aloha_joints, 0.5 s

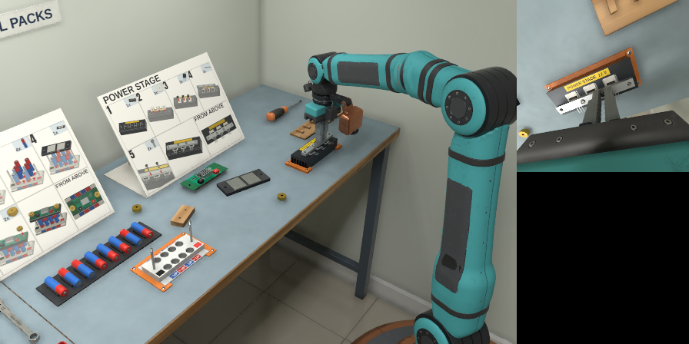R joints -19 3 105 0 72 166, 643 205 61, 1 0 -100, 56 -83 1, 8. Camera -718 566 850, 83 -10 -55, -13 -99 -1
[-0.340, 0.053, 1.827, -0.005, 1.254, 2.890, 0.07]

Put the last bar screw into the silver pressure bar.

[-0.340, 0.054, 1.825, -0.006, 1.259, 2.892, 0.21]
